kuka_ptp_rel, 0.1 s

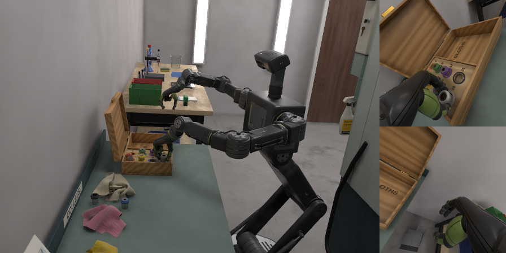R joints 95 90 -78 114 -111 81 -132, 427 -469 188, 1 1 -100, 90 -43 0, 46, tips 15 16 124, 23 77 126, 6 77 125, -10 41 66, -22 39 59. L joints 86 20 -88 84 -108 55 -156, 557 -34 80, 1 0 -100, -71 70 0, 25, tips 14 -21 124, 24 -62 126, 6 -61 125, -10 -43 56, -22 -41 51. Torso joints 397. Base. Camera 914 1401 792, -30 -89 -35, -95 29 7

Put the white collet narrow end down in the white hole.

R: GRIP(45.8)
L: PTP_REL {A1 0.07, A2 0.09, A3 0.02, A4 0.21, A5 -0.01, A6 0.08, A7 0.12}
L: GRIP(31.0)
L: SET_thumb({thumb_x -0.1, thumb_y 2.7, thumb_z 0.0})
L: SET_index({index_x 0.1, index_y -2.4, index_z 0.0})
L: SET_middle({middle_x 0.1, middle_y -2.4, middle_z 0.1})
